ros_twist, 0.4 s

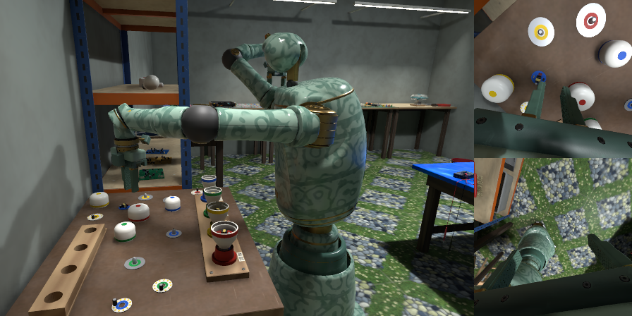R 91 -520 337, 0 1 -100, -68 -73 -1, 110. L 641 157 75, -1 0 -100, -79 61 1, 26. Base. Camera 357 1023 411, -4 -96 -27, -100 4 2

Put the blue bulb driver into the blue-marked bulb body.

right_twist: {linear: {x: 0.000, y: 0.000, z: 0.000}, angular: {x: 0.00, y: 0.00, z: 0.00}}
right_gripper: {position: 0.110}
left_twist: {linear: {x: 0.060, y: -0.018, z: -0.045}, angular: {x: -0.01, y: 0.01, z: -0.34}}
left_gripper: {position: 0.026}
cmd_vel: {linear: {x: 0.000, y: 0.000}, angular: {z: 0.000}}
